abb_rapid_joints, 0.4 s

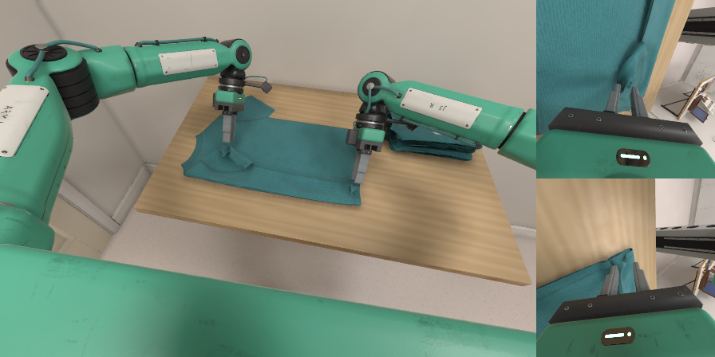R joints 79 32 -93 85 -64 104 -33, 512 -156 49, -66 3 -75, -75 3 66, 27. L joints 86 28 -101 70 115 -106 -50, 589 195 54, -61 2 -79, -79 5 61, 19. Torso joints 559. Base. Camera 128 11 559, 56 9 -83, 15 -99 0
T_ROB_R: MoveAbsJ [79.2,31.8,-93.2,84.8,-64.1,103.6,-32.6], vmax, fine, tool0;
T_ROB_R: g_MoveTo 26.9;
T_ROB_L: MoveAbsJ [85.7,27.7,-100.9,69.7,115.0,-105.6,-50.5], vmax, fine, tool0;
T_ROB_L: g_MoveTo 19.5;
Set_torso [559.3];
Set_base [0.0,0.0,0.0];

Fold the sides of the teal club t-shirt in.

T_ROB_R: MoveAbsJ [83.1,31.3,-94.8,83.6,-67.2,100.7,-34.4], vmax, fine, tool0;
T_ROB_L: MoveAbsJ [86.9,31.1,-100.4,78.0,110.8,-101.0,-51.1], vmax, fine, tool0;
T_ROB_L: g_MoveTo 13.5;
